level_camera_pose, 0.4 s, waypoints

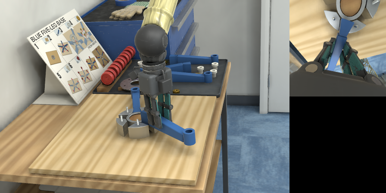R -14 562 1069, 1 100 0, 78 -1 63, 25. Base. Camera 657, -4 42 91, 99 10 0
R497641517501600500578499563025 B500500500

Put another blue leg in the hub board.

R497643517501600499578499563000
